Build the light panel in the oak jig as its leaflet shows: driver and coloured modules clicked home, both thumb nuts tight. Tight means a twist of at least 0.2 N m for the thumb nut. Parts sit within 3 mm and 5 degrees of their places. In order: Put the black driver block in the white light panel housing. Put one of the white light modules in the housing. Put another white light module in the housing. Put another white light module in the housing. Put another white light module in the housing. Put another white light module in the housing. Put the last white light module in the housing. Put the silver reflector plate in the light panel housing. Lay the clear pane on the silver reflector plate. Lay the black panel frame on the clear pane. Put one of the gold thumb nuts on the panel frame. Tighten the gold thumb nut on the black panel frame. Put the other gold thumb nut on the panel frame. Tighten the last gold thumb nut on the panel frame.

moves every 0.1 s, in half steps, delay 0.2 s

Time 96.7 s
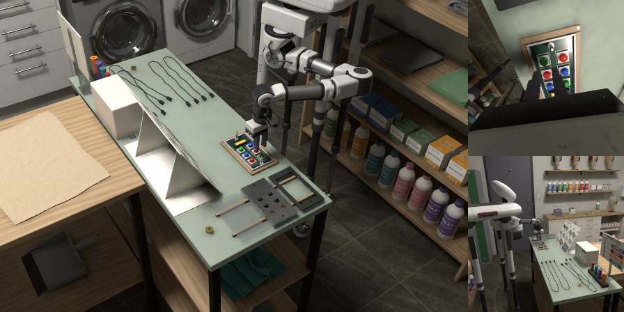C542 R527804603500600500418500443023e614749629

R461496532502502499500e469502472
R480498516e485500486
hold
hold
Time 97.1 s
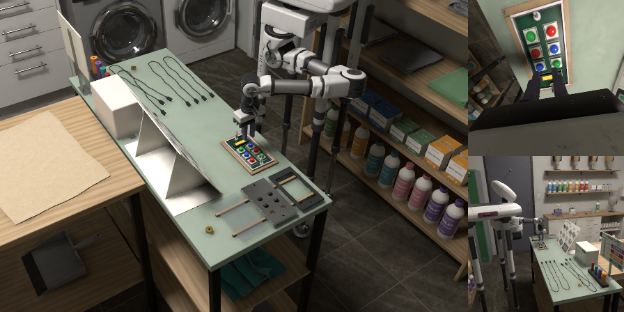C542 R517802612500600500417500444023e607747622

R500500500
hold
R502500491500500500540
R507500473500500500540
R512502447500500500540
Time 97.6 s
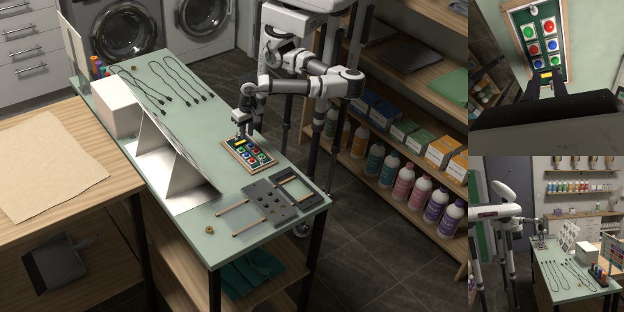C542 R516802612500600500417500445023e606747621

R517504422500500500540
R521504402498500501540
R523502387498500501540
R525504380498500501540
